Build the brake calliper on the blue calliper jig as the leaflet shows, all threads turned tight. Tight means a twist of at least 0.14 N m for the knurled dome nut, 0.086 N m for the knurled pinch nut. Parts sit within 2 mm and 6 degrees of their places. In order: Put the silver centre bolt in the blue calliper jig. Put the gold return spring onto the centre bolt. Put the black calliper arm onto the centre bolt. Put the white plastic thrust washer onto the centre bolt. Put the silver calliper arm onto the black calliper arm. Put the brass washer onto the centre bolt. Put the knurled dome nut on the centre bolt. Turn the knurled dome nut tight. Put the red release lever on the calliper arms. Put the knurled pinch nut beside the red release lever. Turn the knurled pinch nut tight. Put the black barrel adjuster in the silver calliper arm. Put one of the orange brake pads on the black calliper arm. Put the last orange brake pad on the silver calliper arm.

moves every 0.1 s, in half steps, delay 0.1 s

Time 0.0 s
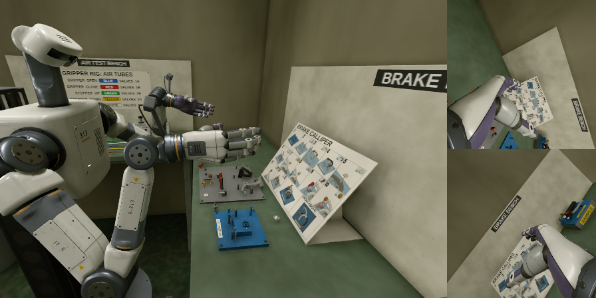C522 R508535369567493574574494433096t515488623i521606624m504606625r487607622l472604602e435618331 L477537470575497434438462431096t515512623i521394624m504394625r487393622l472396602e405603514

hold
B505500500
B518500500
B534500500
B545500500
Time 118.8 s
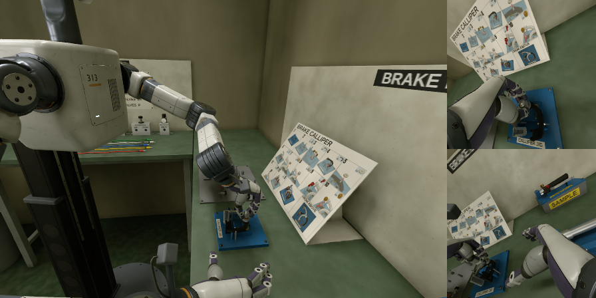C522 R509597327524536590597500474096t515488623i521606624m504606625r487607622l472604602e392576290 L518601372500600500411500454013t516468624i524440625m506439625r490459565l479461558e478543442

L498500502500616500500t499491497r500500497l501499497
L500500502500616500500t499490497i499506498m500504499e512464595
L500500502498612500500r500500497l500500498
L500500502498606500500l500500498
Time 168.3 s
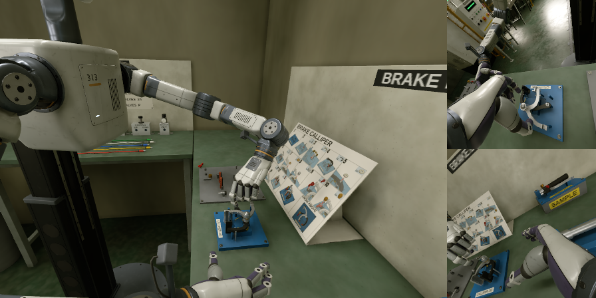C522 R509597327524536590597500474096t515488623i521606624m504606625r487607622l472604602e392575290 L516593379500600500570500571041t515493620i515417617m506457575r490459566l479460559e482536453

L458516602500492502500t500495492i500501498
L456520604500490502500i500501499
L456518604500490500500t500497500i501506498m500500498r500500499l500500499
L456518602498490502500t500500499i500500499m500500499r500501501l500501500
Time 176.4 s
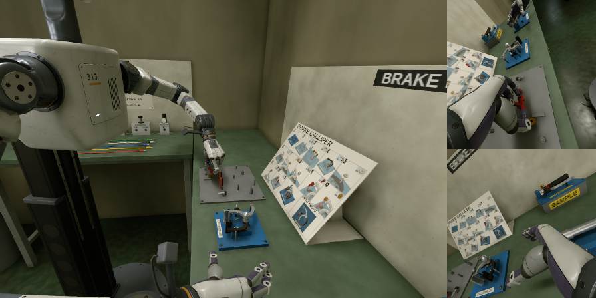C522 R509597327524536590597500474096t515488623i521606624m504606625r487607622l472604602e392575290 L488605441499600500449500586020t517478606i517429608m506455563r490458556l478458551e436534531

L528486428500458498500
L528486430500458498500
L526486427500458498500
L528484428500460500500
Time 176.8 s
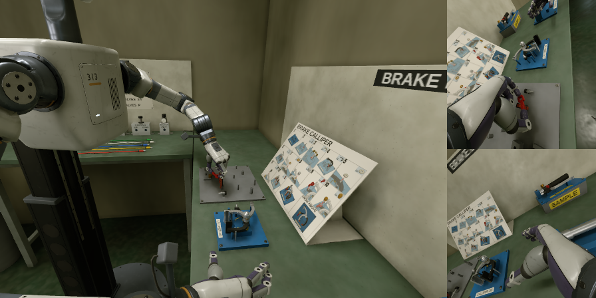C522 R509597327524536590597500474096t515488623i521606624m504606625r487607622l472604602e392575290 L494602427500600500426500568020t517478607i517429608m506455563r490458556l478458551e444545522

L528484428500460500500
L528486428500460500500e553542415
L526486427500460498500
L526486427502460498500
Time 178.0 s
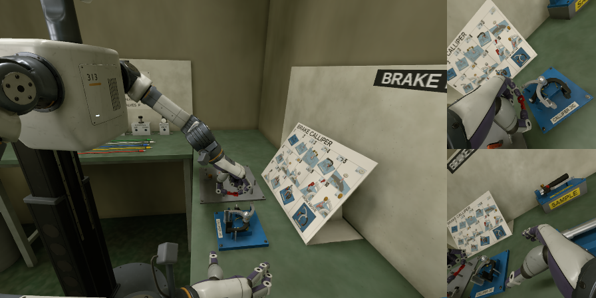C522 R509597327524536590597500474096t515488623i521606624m504606625r487607622l472604602e392575290 L509597388500600501400500497020t517478607i517429608m506455563r490458556l478458551e466564469

L500536496500486500500
L502530498500490498500
L500520500
L500508500500498500500
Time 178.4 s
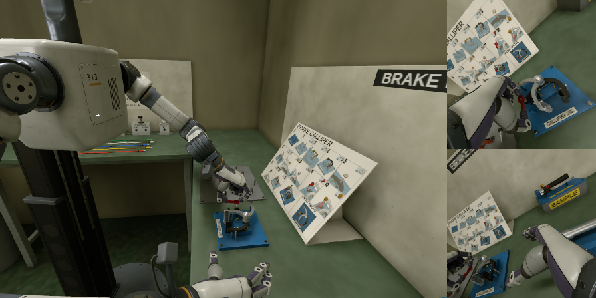C522 R509597327524536590597500474096t515488623i521606624m504606625r487607622l472604602e392575290 L509604387500600500401500488020t517478607i517429608m506455563r490458556l478458551e465566465

hold
hold
hold
L500498500500500496500
L500498500499500490500
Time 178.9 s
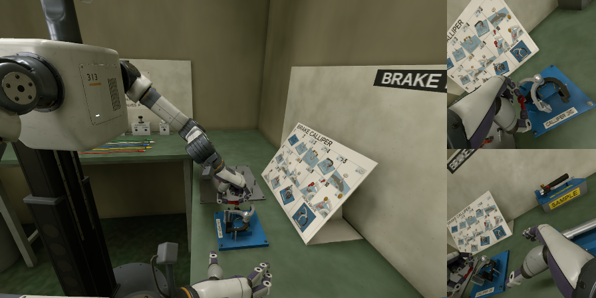C522 R509597327524536590597500474096t515488623i521606624m504606625r487607622l472604602e392575290 L509604387500600500401500488020t517478607i517429608m506455563r490458556l478458551e464567465

L500498500497500488500
L500498500497502488500
L500498502499502488500
L500500502500500492500
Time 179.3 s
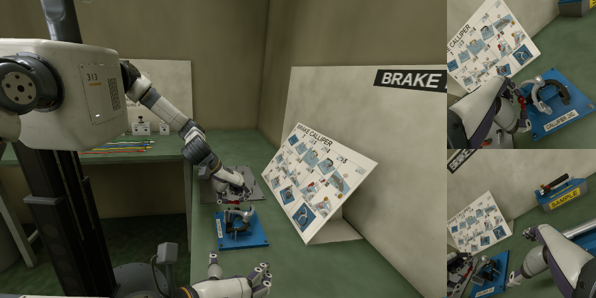C522 R509597327524536590597500474096t515488623i521606624m504606625r487607622l472604602e392575290 L509604387507600499401507488020t517478607i517429608m506455563r490458556l478458551e463567466

L500500500500500496500
hold
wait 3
L500500500498500498500
L500504500
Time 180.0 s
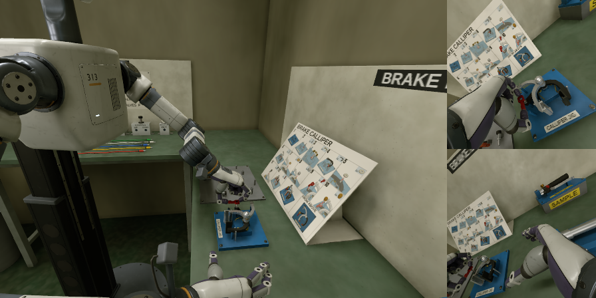C522 R509597327524536590597500474096t515488623i521606624m504606625r487607622l472604602e392575290 L509604387511599499401511488020t517478607i517429608m506455563r490458556l478458551e463568467

L500508502
L500510500
L500510500
L500510498
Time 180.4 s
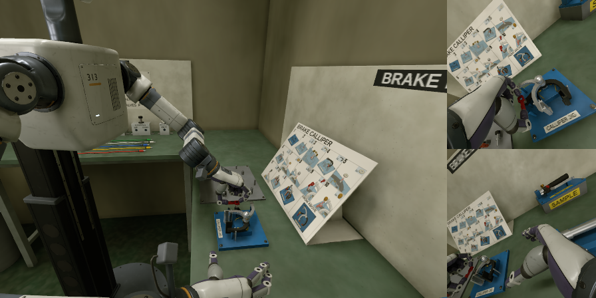C522 R509597327524536590597500474096t515488623i521606624m504606625r487607622l472604602e392575290 L510605387512599498401512488020t517478607i517429608m506455563r490458556l478458551e462568467

L500510500
L500510500
L500512500
L500512500
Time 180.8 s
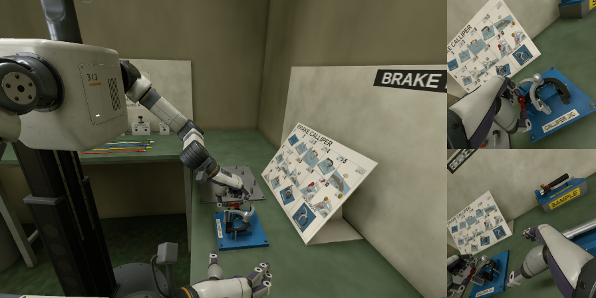C522 R509597327524536590597500474096t515488623i521606624m504606625r487607622l472604602e392575290 L510607387512599498401511488020t517478607i517429608m506455563r490458556l478458551e462569467

L500510500
L500508500
hold
L500500500
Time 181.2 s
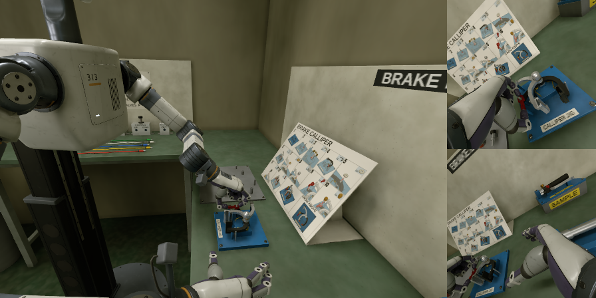C522 R509597327524536590597500474096t515488623i521606624m504606625r487607622l472604602e392575290 L510609387512599498401512488020t517478607i517429608m506455563r490458556l478458551e461569467

hold
Lt499497499r500499500
hold
hold
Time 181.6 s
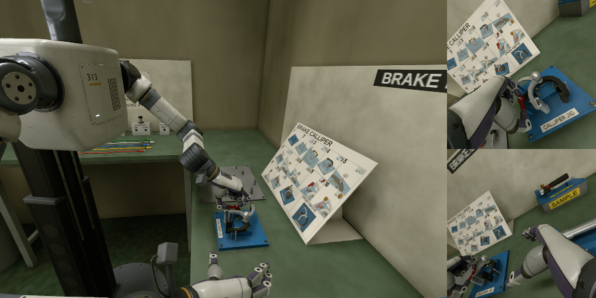C522 R509597327524536590597500474096t515488623i521606624m504606625r487607622l472604602e392575290 L510609387512599498401512488020t517478607i517429608m506455563r490457556l478458551e461569467

hold
Lt499498499i500504499
Lt500499500i500501500
Lt500501500i500499500
Lt500504500i500496500
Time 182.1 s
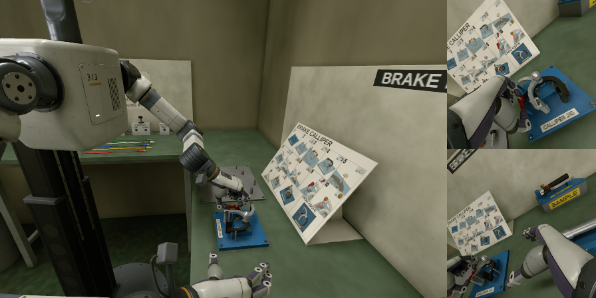C522 R509597327524536590597500474096t515488623i521606624m504606625r487607622l472604602e392575290 L510609387512599498401512488020t516478607i517429608m506455563r490457556l478458551e461569467

hold
Lt500502500m500500501
L500498500m500501505r500500503l500500503
L500488500m500502507r500502506l500501503
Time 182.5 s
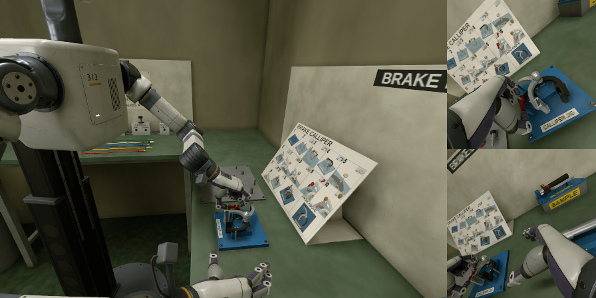C522 R509597327524536590597500474096t515488623i521606624m504606625r487607622l472604602e392575290 L510609387512599498401511488026t516481607i517425608m506455563r490457556l478458551e461569467

L500474500m500501507r500501504l501502506
L500464500m500500506r500502505l500501503
L500462500r500501504
L500474500m500499503r500502503l500500502
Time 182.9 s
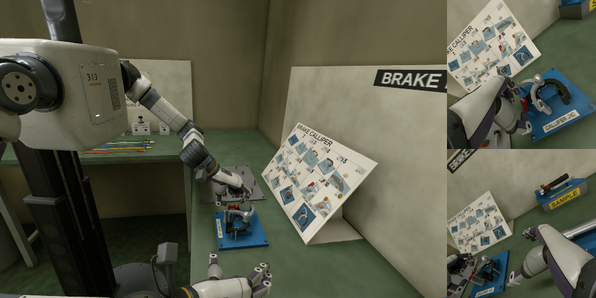C522 R509597327524536590597500474096t515488623i521606624m504606625r487607622l472604602e392575290 L510605387512599498401512488025t516481607i517425608m506457571r490458562l479460556e462568467

Lr500500502
Lm500500501r500500502
Ll500500501
hold
Lt500500501i499499502m500500501
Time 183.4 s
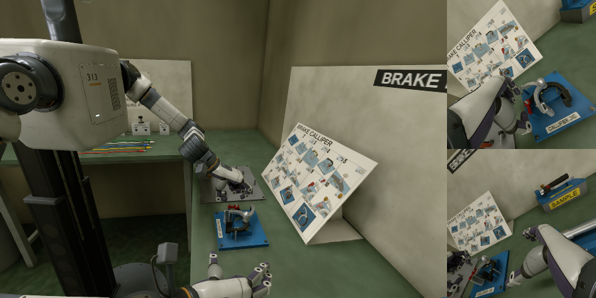C522 R509597327524536590597500474096t515488623i521606624m504606625r487607622l472604602e392575290 L510601387512599498401511488025t516481607i517425608m506457574r490460566l478460559e463568467

Lt501505509i500492511m499499513
Lt501515516i502480516m499488534l501501501
Lt499525515i504474513m499458547
Lt498524508i506480505m501445535
Lt499515501i503491500m501451515
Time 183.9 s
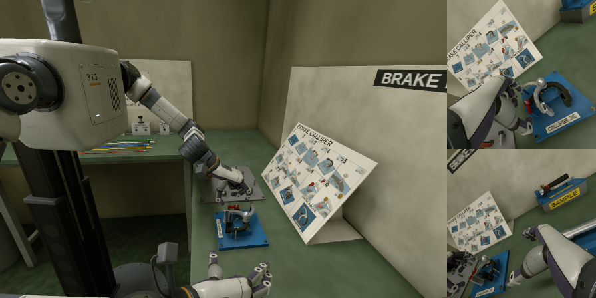C522 R509597327524536590597500474096t515488623i521606624m504606625r487607622l472604602e392575290 L510601387512599498401511488057t517496622i518404625m505444610r490460566l479461560e463568467

Lt499507499i504497499m501473502
Li502499500
hold
Lt500498501i501501501m500501500
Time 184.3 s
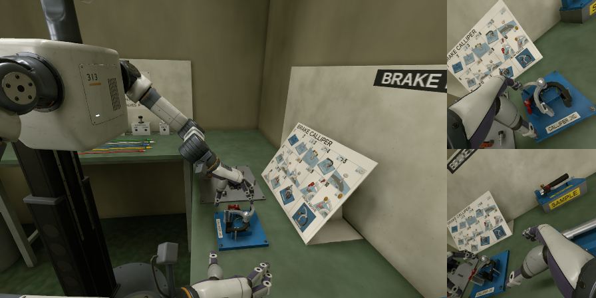C522 R509597327524536590597500474096t515488623i521606624m504606625r487607622l472604602e392575290 L510601387512599498401511488096t515512623i523396625m506395626r490460566l479461560e463568467

L500488500500502500500t500489501i500511501m500511500
L500470500500506500500t500488501
L498448506500510500500t500487501i500511500m500511500
L495434516502516502500i500509499m500511499e520470527
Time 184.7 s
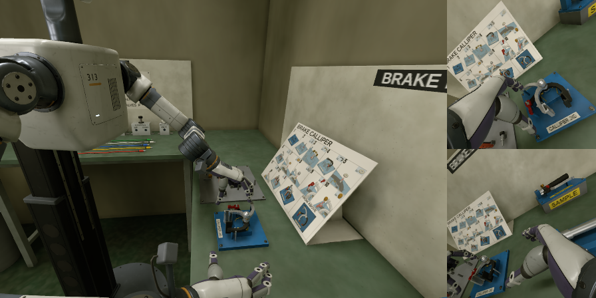C522 R509597327524536590597500474096t515488623i521606624m504606625r487607622l472604602e392575290 L509599387512599498401511490086t515504624i523405626m506403626r490460566l479461560e463567467

L486444541502522502500i500511500m500511500e512470561
L476474573502528504500t500498498i500511500m500512500
L466504598502532506500t500493499i500512500m500512500
L462520606500532506500t500491500i500512500m500512500
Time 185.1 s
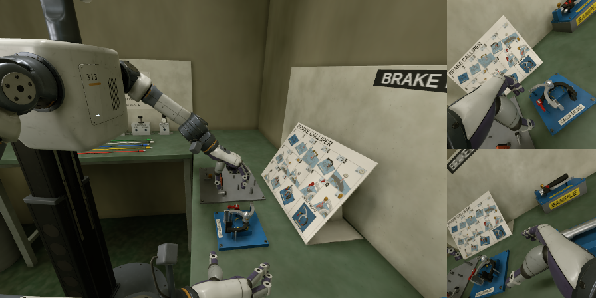C522 R509598327524536590597500474096t515488623i521606624m504606625r487607622l472604602e392575290 L507589394510599497401510505064t515495625i523417626m506416625r490460566l479461560e465562478

L462526604500530504500t500490500i500512500m500512500
L462528602502530504500t500489500i500511500m500512500e434460630
L462528602502530504500t500490500i500506500m500505500e430446626
L462530604502530504500t500489500i500504500m500504500e423436618
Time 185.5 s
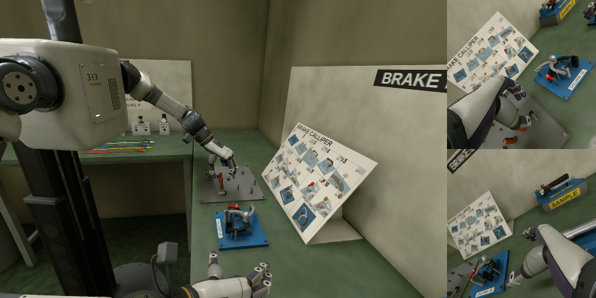C522 R509597327524536590597500474096t515488623i521606624m504606625r487607622l472604602e392575290 L499593415507600496404507526037t515484625i523432626m506432626r490460566l479461560e453558505

L464528600500528504500t500499500
L466526594500526504500t500496499i500504499m500504499r500500498l500500499
L469524582500524504500t500495500i500501500m500501500r499500500l499500500
L474520573502522504500t500494499i500501499m500502499r500500499l500500499
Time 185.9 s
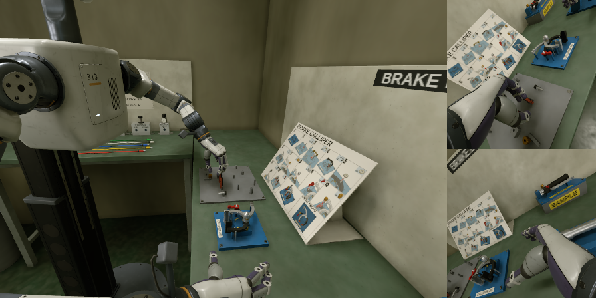C522 R509597327524536590597500474096t515488623i521606624m504606625r487607622l472604602e392575290 L491599435503600496410505544026t515477625i523436625m506436625r490460566l479461559e438545526

L478520561502518504500t500491498i500502499m500503499r500500497l500500498
L483520553502516502500t500498500i500499500m500499500r500500501l501500500
L488522539500514502500r500500501
L493522524500512502500
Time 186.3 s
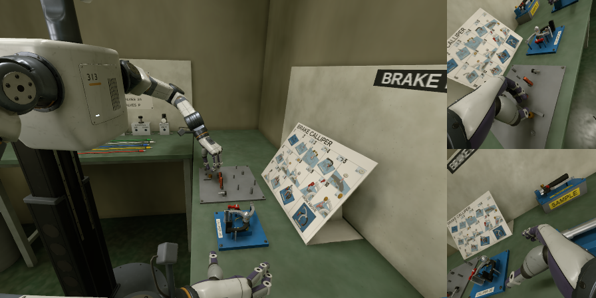C522 R509597327524536590597500474096t515488623i521606624m504606625r487607622l472604602e392575290 L486603448501600497417502556015t515468623i523438624m506438624r490460564l479461558e428534534

L495518510l500500501
hold
hold
hold
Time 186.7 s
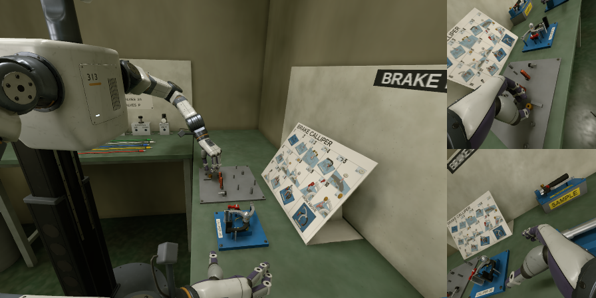C522 R509597327524536590597500474096t515488623i521606624m504606625r487607622l472604602e392575290 L485606451500600497420502561019t515470624i523436625m506436625r490460566l479461560e426532535

L500510500502500500500
L500522500506500500500
L498528500506500500500
L498528498
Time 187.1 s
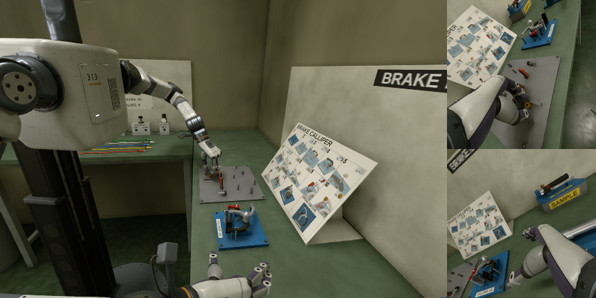C522 R509597327524536590597500474096t515488623i521606624m504606625r487607622l472604602e392575290 L485608451500600498420501561019t515470624i523436625m506436625r490460566l479461560e426533535

L500522500502500498500
L500518500
hold
hold
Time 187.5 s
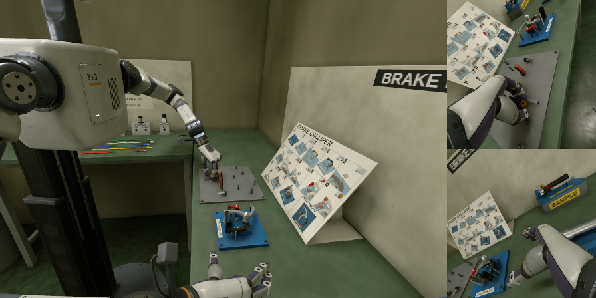C522 R509597327524536590597500474096t515488623i521606624m504606625r487607622l472604602e392575290 L485613451500600500420500561019t515470624i523436625m506436625r490460566l479461560e427536534

hold
Lt500495500i500504500m500504500
hold
Lt500495500i500504500m500504500
Lt500495500i500499500m500504500
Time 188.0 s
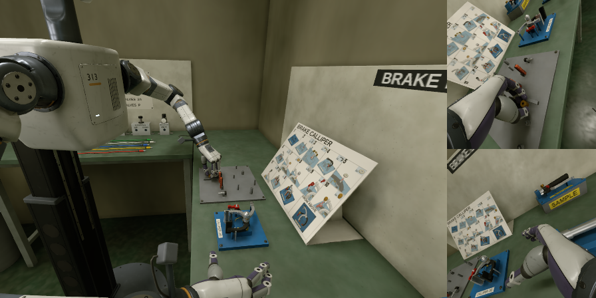C522 R509597327524536590597500474096t515488623i521606624m504606625r487607622l472604602e392575290 L485613451500600500420500561013t515466624i524438626m506439625r490460566l479461560e427536534

Lt500495500i500499500m500505500
Lt500498499i500503499m500501499
Lt500494498i499506499m500502498r500500498l500500498
Lt500493497m500503498r500500497l501500497
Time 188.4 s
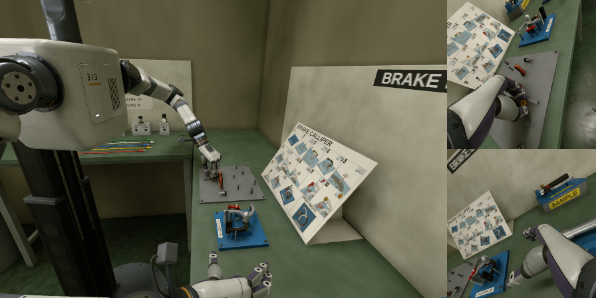C522 R509597327524536590597500474096t515488623i521606624m504606625r487607622l472604602e392575290 L485613451500600500420500561011t516465625i524438626m506440626r490460566l479461560e427536534

Li499507498m500504498
Lr500500497l501499497
Lr500500497
Ll500500498
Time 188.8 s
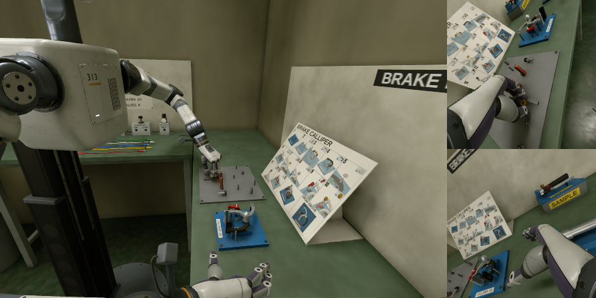C522 R509597327524536590597500474096t515488623i521606624m504606625r487607622l472604602e392575290 L485613451500600500420500561009t516463624i524439626m506440625r490460562l479460556e427536534

Lr500500497l500500498
L498500502
L498484502r500499497l500499498
L500464500
L505442488500496500500
